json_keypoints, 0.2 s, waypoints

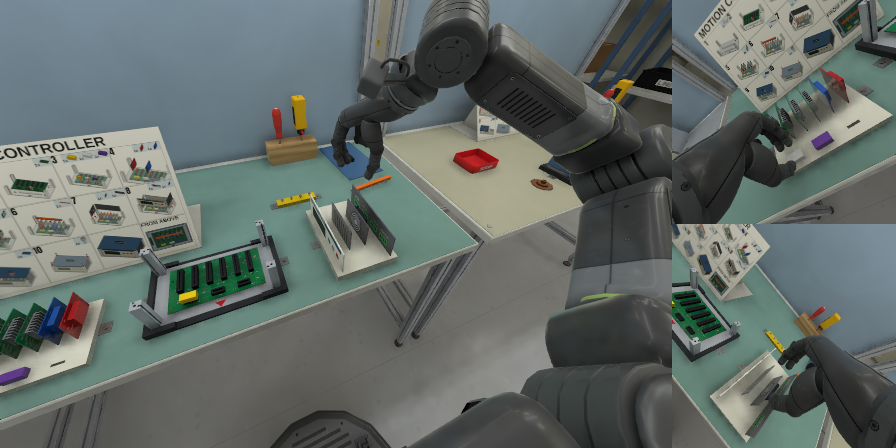R 441 -219 271, 0 0 -100, 94 34 0, 46, tips 15 16 124, 24 77 125, 6 78 125, -10 40 66, -21 40 60. L 403 479 48, 10 0 -100, -100 0 -10, 21, tips 15 -29 124, 24 -64 125, 6 -65 125, -10 -40 66, -21 -39 60. Base. Camera 97 -31 504, 65 -29 -70, -38 -92 2
{"right": {"points": [440.5, -218.6, 391.3, 409.9, -229.9, 271.2, 471.8, -207.3, 271.4], "thumb": [14.7, 16.4, 124.2], "index": [23.6, 77.1, 125.4], "middle": [6.2, 77.6, 125.3], "ring": [-9.8, 40.1, 66.2], "little": [-21.0, 39.5, 59.6]}, "left": {"points": [391.3, 479.0, 167.6, 382.4, 479.0, 46.2, 423.2, 479.1, 50.1], "thumb": [15.1, -28.8, 124.1], "index": [23.9, -64.5, 125.3], "middle": [5.8, -65.1, 125.0], "ring": [-10.0, -40.1, 66.4], "little": [-21.5, -39.2, 59.8]}, "base": [0.0, 0.0, 0.000]}

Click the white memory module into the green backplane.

{"right": {"points": [440.7, -218.5, 391.2, 410.2, -229.8, 271.2, 471.9, -207.2, 271.3], "thumb": [14.7, 16.7, 124.2], "index": [23.6, 77.0, 125.4], "middle": [6.1, 77.8, 125.3], "ring": [-9.9, 40.1, 65.7], "little": [-20.8, 39.5, 59.8]}, "left": {"points": [392.6, 478.1, 167.6, 383.7, 478.1, 46.2, 424.6, 478.2, 50.2], "thumb": [15.2, -28.7, 124.1], "middle": [5.8, -65.3, 125.1], "ring": [-10.1, -40.0, 66.8], "little": [-21.0, -38.5, 59.3]}, "base": [0.1, 0.1, 0.000]}
